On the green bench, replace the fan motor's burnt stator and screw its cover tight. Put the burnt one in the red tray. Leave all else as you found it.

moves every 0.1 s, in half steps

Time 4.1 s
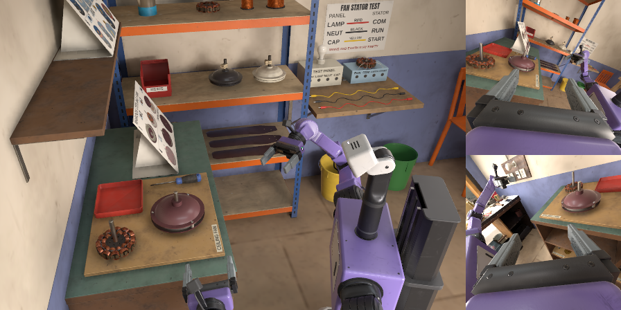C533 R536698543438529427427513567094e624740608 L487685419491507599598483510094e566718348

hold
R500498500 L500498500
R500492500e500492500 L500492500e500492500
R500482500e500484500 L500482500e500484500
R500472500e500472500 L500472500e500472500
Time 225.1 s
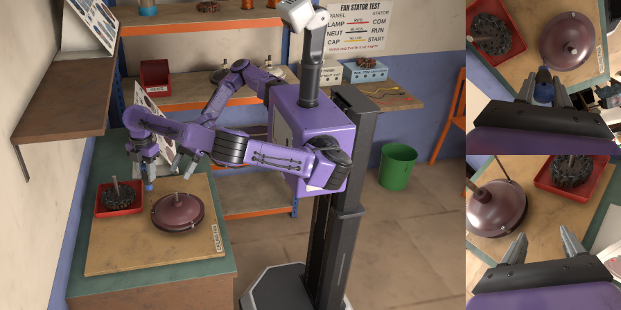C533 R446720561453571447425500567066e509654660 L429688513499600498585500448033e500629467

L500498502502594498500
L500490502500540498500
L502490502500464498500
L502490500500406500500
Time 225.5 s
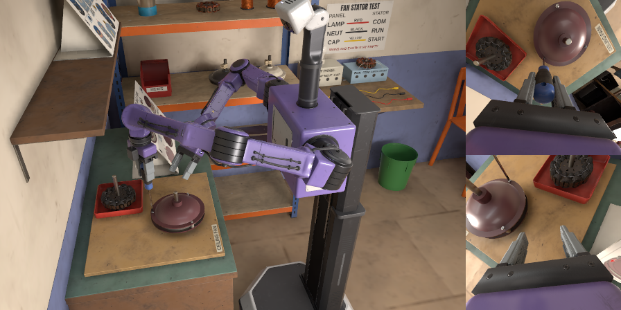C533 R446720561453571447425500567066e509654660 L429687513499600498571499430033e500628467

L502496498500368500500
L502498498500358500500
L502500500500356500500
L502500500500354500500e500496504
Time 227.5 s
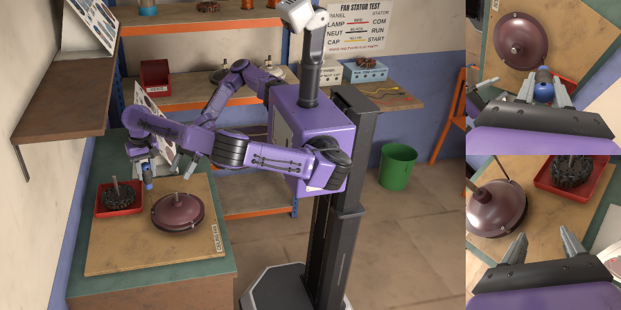C533 R446720561453571447425500567066e509654660 L429687513499600502411500455033e500629466

L500510498500446500500
L500508498500476500500
L500508500
hold
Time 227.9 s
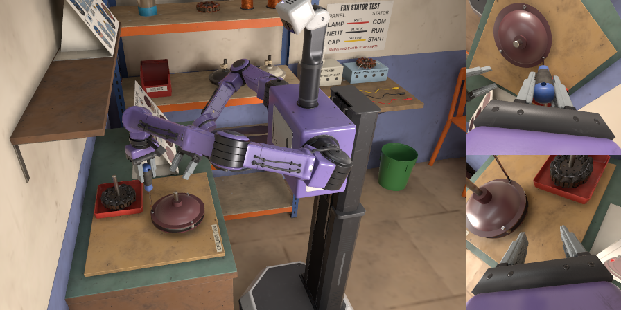C533 R446720561453571447425500567066e509654660 L429688513498600502424500435033e499630465

hold
hold
L500504500500548498500
L502504500502596498500
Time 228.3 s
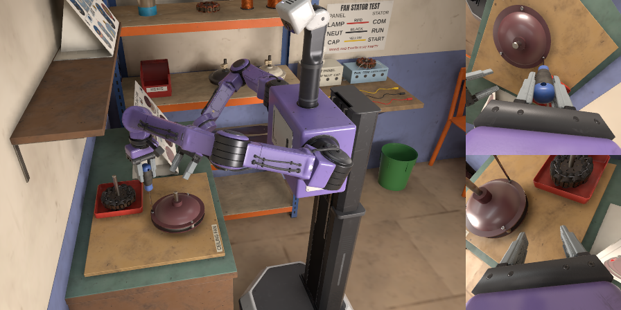C533 R446720561453571447425500567066e509654660 L429688513499600502416500446033e499630465

L502504500502632500500
L504504500502638500500
L502504502500640500500
L502504502500642500500
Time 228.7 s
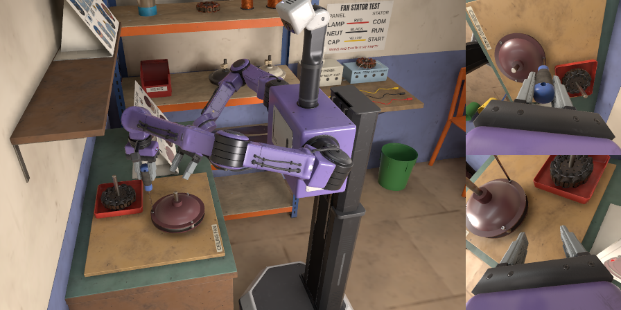C533 R446720561453571447425500567066e509654660 L429688513500600502401500516033e499630466

L502504500500642500500
L502504500502642500500
L502504498502640500500
L500504500502640500500
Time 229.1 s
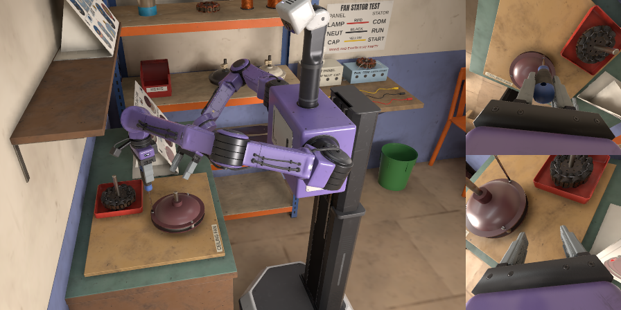C533 R446720561453571447425500567066e509654660 L430688513502600501457500590033e499630467

L500504500502640500500
L500504500500642500500
L500504500502642500500
L500504500502642500500
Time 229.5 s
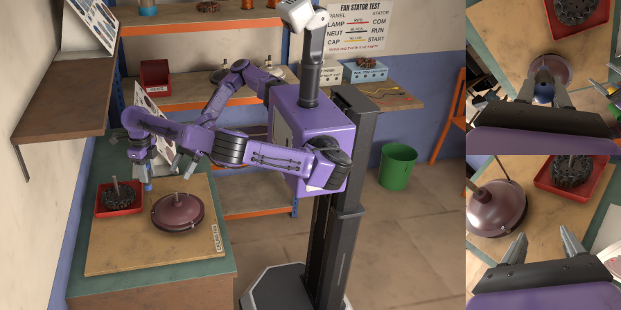C533 R446720561453571447425500567066e509654660 L430688513502600499540500592033e499630468

L500504500502640500500
L500504500502640500500
L500504500502640500500
L498504500502642498500
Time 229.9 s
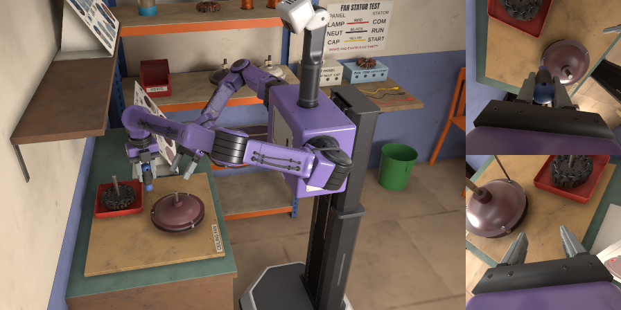C533 R446720561453571447425500567066e509654660 L430688513500600498592500540033e499629468

L498504500502642498500
L498504500502642498500
L500504502502642500500
L500504502502634500500
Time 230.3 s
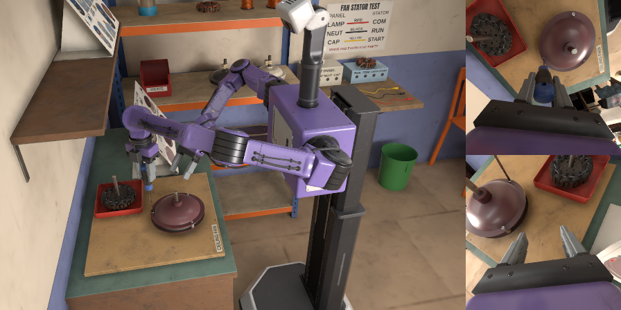C533 R446720561453571447425500567066e509654660 L429688513499600498590500456033e500629467

L500498502502594500500
L500490502502540498500
L502490502500464498500
L502490500500404498500
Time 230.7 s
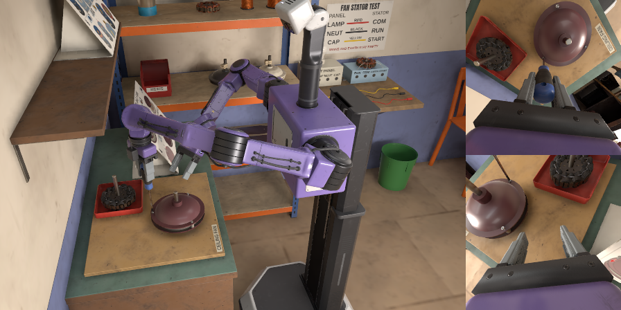C533 R446720561453571447425500567066e509654660 L429687513500600499576500435033e500629467

L502496498498366500500e501494508
L502498498500356500500
L502500500498356500500
L502500500500356500500
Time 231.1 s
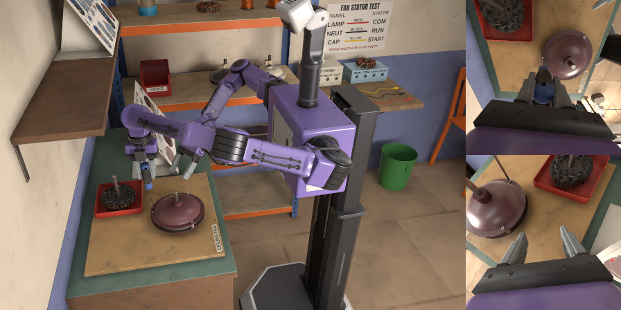C533 R446720561453571447425500567066e509654660 L429687513501600498599499517033e500628468

L502500500498356500500
L502498500498354500500
L502498502498354500500
L500498502500354500500
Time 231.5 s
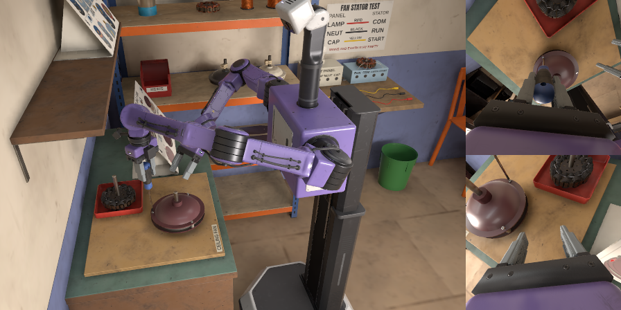C533 R446720561453571447425500567066e509654660 L430687513502600499558500582033e500629468

L500500502500356500500
L500500500500356500500
L500500500498356500500
L500500500498354500500
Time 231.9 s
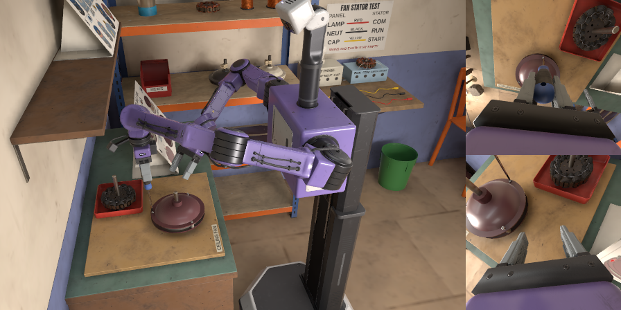C533 R446720561453571447425500567066e509654660 L430687513502600501462500593033e499629467

L500498502500354498500
L500498502500354498500
L500498500500354498500
L500500500498354500500
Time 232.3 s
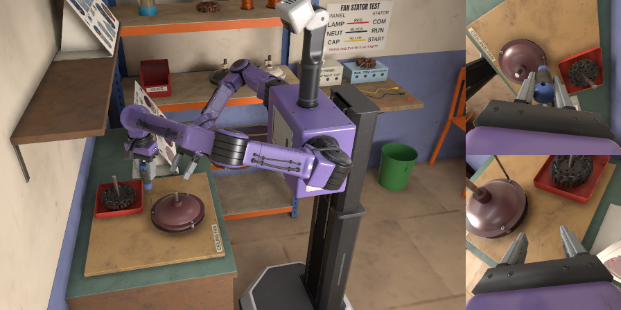C533 R446720561453571447425500567066e509654660 L429686513501600502404500528033e499630467

L500500500498356500500e502496496
L500500500498360500500
L498502498500380500500
L500508500500406500500
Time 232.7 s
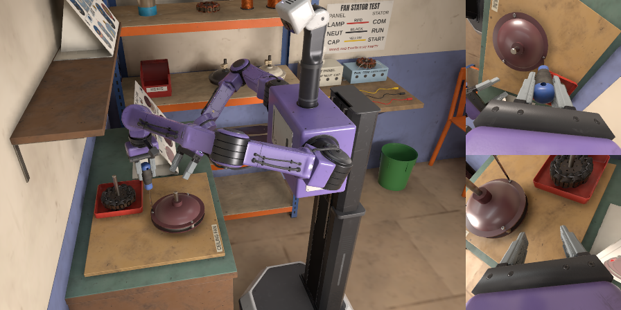C533 R446720561453571447425500567066e509654660 L429687513499600501414500449033e500629466

L500510500500444500500
L500510500
hold
L502504500
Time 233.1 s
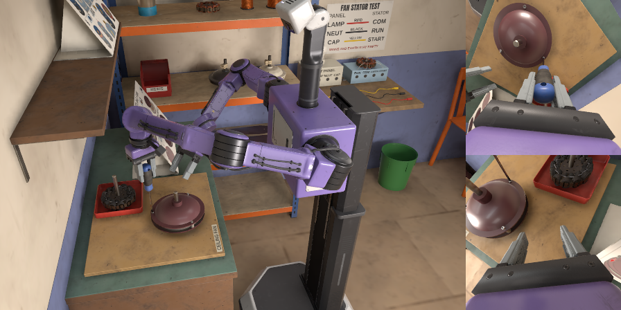C533 R446720561453571447425500567066e509654660 L429688513498600501424499435033e499630466

hold
hold
L500504498502500498500
hold
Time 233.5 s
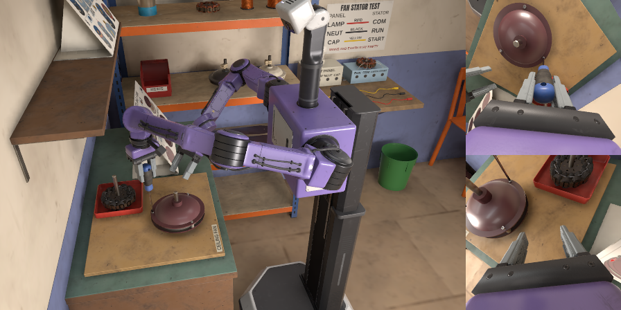C533 R446720561453571447425500567066e509654660 L429688513498600501424499435033e500630465

hold
L500506500500526498500
L500506500500554498500
L502508500500574498500
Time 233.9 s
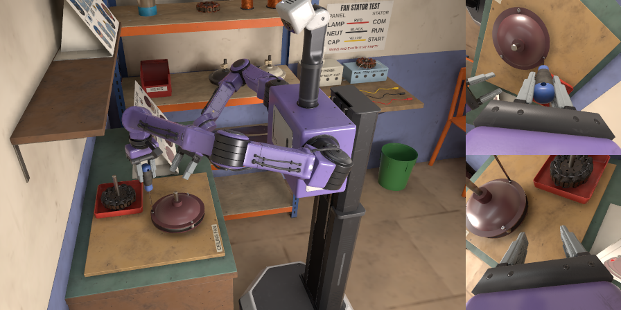C533 R446720561453571447425500567066e509654660 L429688513499600502413500450033e499630466

L502508500500578500500
L502508500500578500500
L502508500500578498500
L500508500500578498500
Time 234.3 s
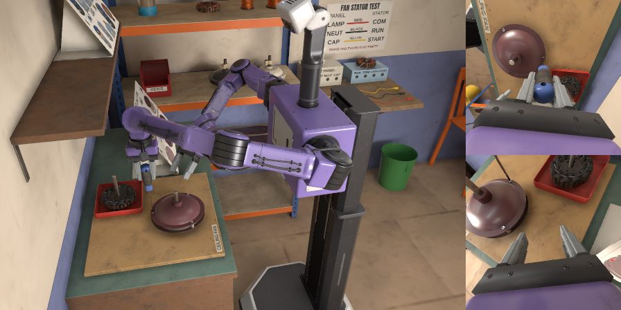C533 R446720561453571447425500567066e509654660 L429688513499600502401499489033e499630466

L500508500500578498500
L502508500502578500500
L502508500502578500500
L502508500502578500500
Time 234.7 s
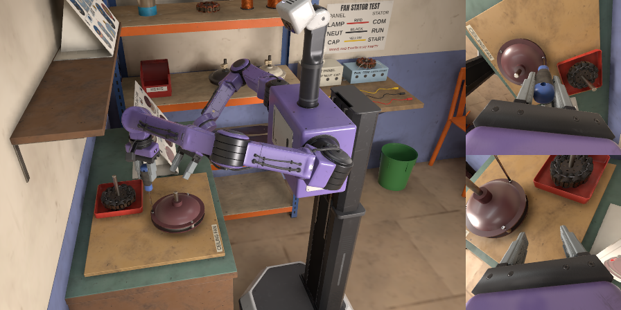C533 R446720561453571447425500567066e509654660 L430688513500600502409499541033e499630466

L500508500500578498500
L500508500500578498500
L500508500500578498500
L500508500502578500500
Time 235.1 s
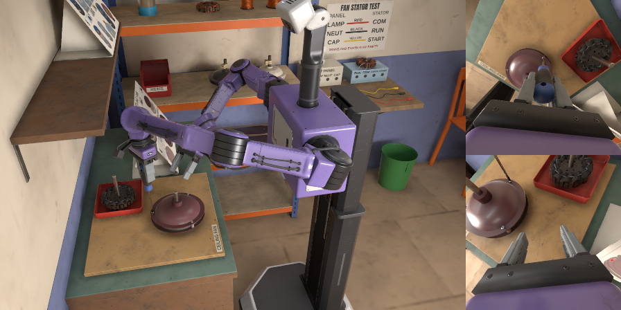C533 R446720562453571447425500567066e509654660 L430688513502600501437500578033e499630467

L502508500502578500500
L500508500502578500500
L500508500500578500500
L500508500500580498500
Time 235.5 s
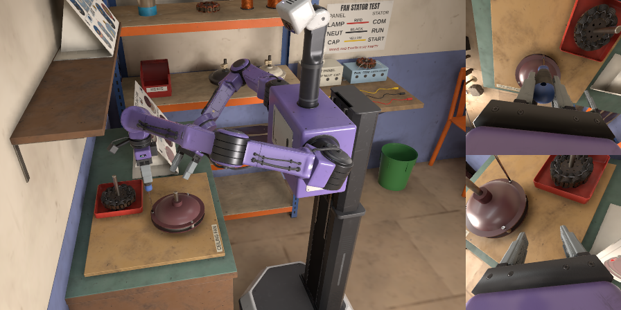C533 R446720561453571447425500567066e509654660 L430688513502600500478500598033e499630467

L500508500500580500500
L500508500502580498500
L500508500502580498500
L500508500502580498500
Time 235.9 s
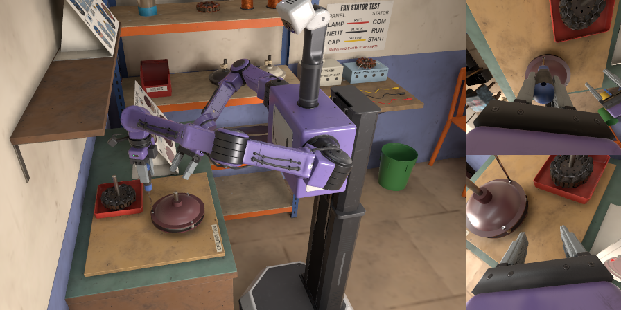C533 R446720561453571447425500567066e509654660 L430688513502600499525500597033e499630468

L500508500502576500500
L500508500502562500500
L500508500502546498500
L500508500502536498500
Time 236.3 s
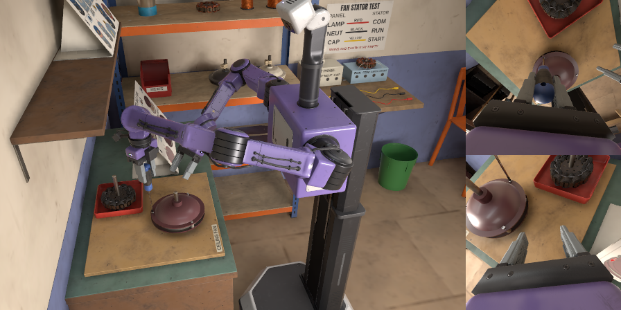C533 R446720561453571447425500567066e509654660 L430688513502600499555500583033e499630468

L500508502500532498500
L500508502500532500500
L500508502500530500500
L498500500500500500500
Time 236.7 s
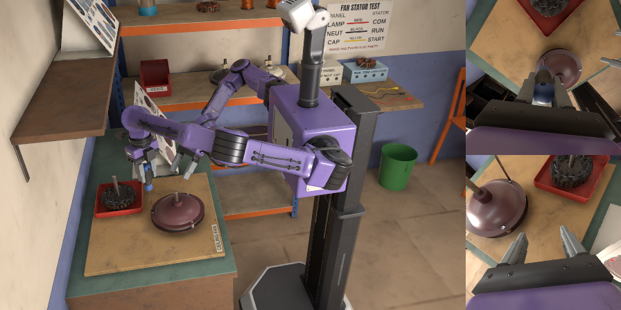C533 R446720561453571447425500567066e509654660 L430688513501600498567500575033e499630468

hold
hold
L500500500500500500500
hold
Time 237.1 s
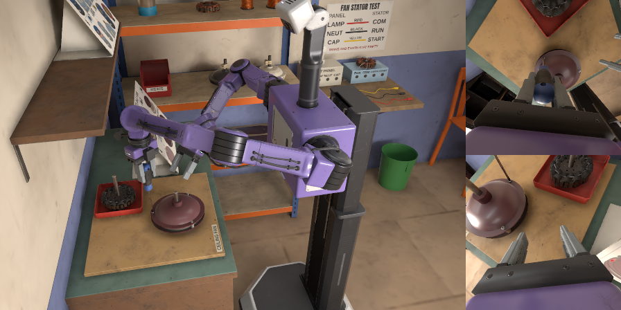C533 R446720561453571447425500567066e509654660 L429688513502600498564500577033e499630469

hold
L500496500
L500490500
L500482506500474502500
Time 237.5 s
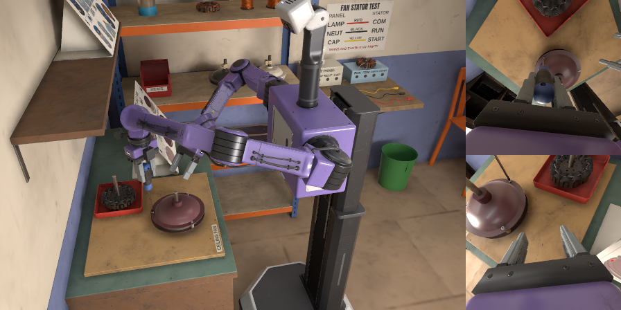C533 R446720561453571447425500567066e509654660 L429687513502600498564500577033e499629469

L495478516500436502500
L493480534500404502500
L496486554500390500500
L506492575500388500500
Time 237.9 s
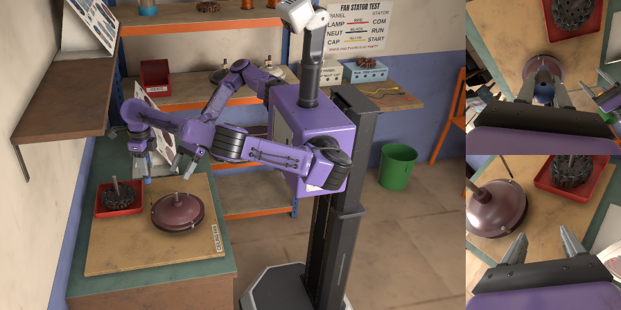C533 R446720561453571447425500567066e509654660 L429684518502600499521500598033e499629474

L521494590500386500500
L543494592500386500500
L565496588500386500500
L583498569500386500500
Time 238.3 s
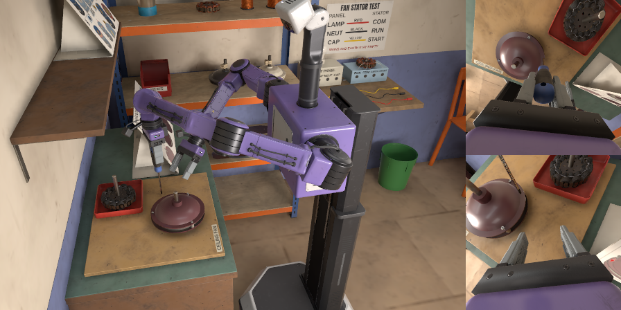C533 R446720562453571447425500567066e509654660 L437683535501600501445500584033e499629480

L592500550502386500500
L592500526502384500500
L586502507502384498500
L569504494500384498500
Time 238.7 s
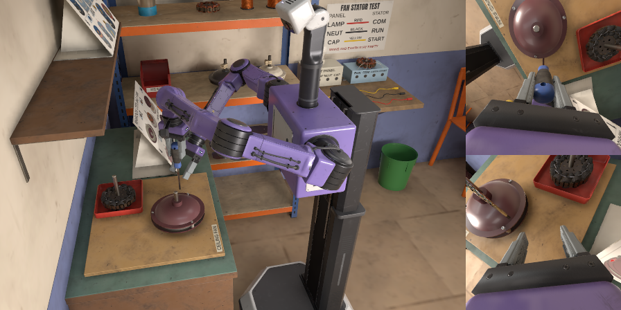C533 R446720561453571447425500567066e509654660 L451684540499600502407498536033e501625471

L549510488500386498500
L529510488500410498500
L513506493500448498500
hold
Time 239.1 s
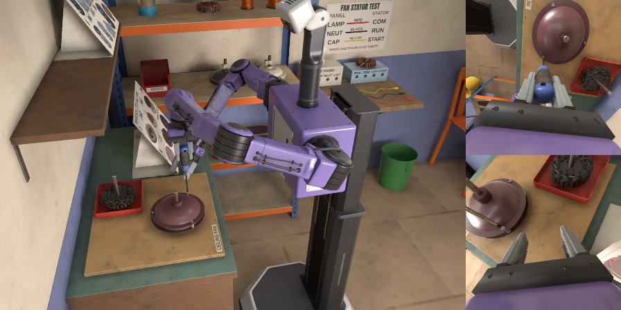C533 R446720561453571447425500567066e509654660 L458685538499600502402499480033e501625465

hold
L500500500
hold
L500502498
L500504498
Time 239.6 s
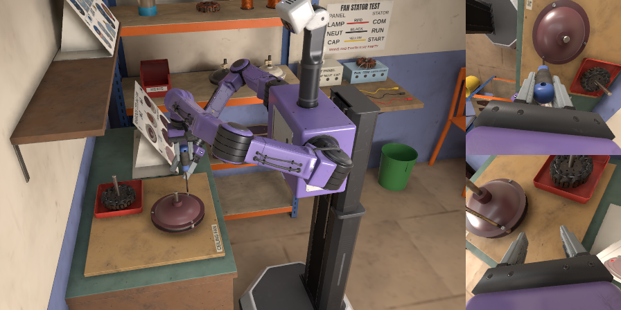C533 R446720561453571447425500567066e509654660 L458685538499600502402500479033e501625465

L500506500
L500510500
L500510500
L500512500
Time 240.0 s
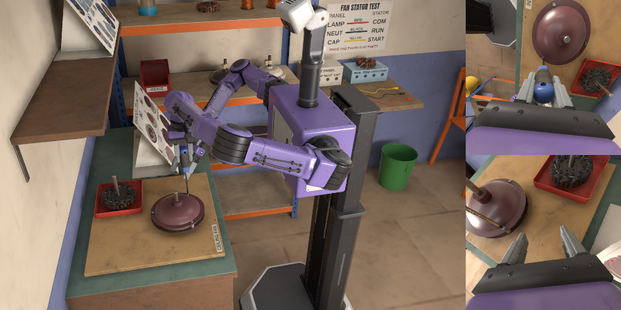C533 R446720561453571447425500567066e509654660 L458687538499600502402499479033e501626465

L500508500500528500500
L500506500500574500500
L500506498500616500500
L502506498500636500500
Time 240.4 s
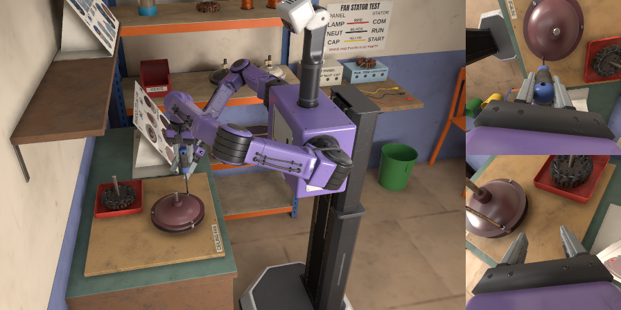C533 R446720561453571447425500567066e509654660 L458687538500600502401500515033e501626465

L502506498500640500500
L502506498500640500500
L500506498498640500500
L500506498500640500500
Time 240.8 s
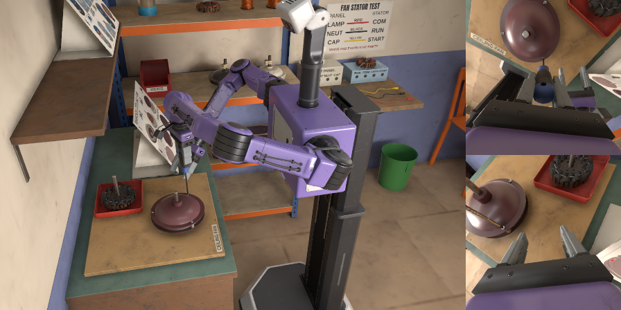C533 R446720561453571447425500567066e509654660 L458687538502600501456500590033e501625466

L500506498500640500500
L500506498500640500500
L500506498500640500500
L498506498500640500500
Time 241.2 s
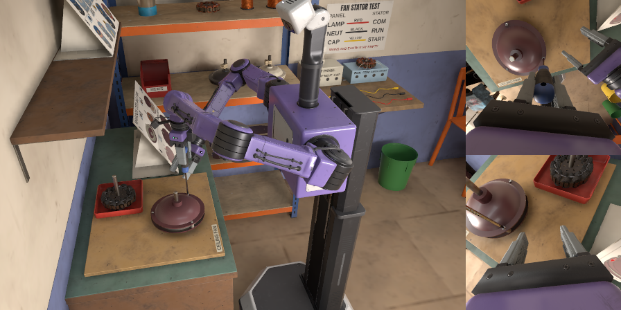C533 R446720561453571447425500567066e509654660 L458687538502600500529500596033e501624467

L498506498500640500500
L498506498500640500500
L498506498500640500500
L498506498500640500500
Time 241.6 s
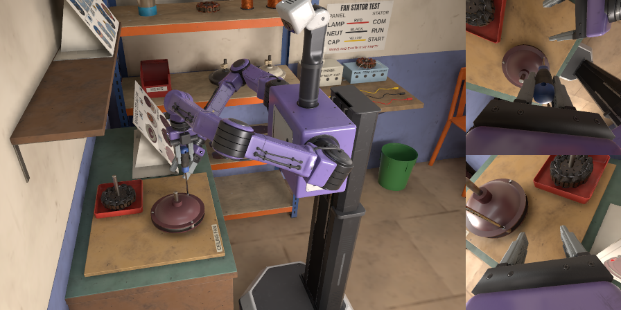C533 R446720561453571447425500567066e509654660 L458687538501600498595500531033e502624468

L498506500500640500500
L498506500500640500500
L498506500500640500500
L498506500500640500500
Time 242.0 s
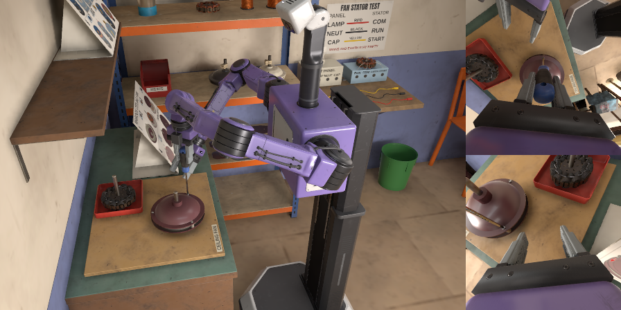C533 R446720561453571447425500567066e509654660 L458687538499600498586500449033e502623468

L498506500500640500500
L498506500500640498500
L498500500500610498500
L500494500500564500500
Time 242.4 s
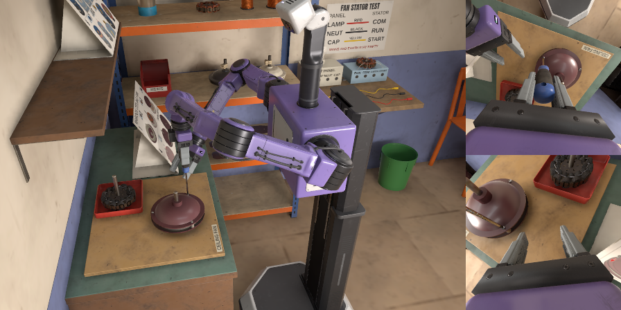C533 R446720561453571447425500567066e509654660 L457687538498600499531500405033e502623467

L500490500500492500500
L502490500500426500500e503490506
L502494498500380500500
L502498498500360500500
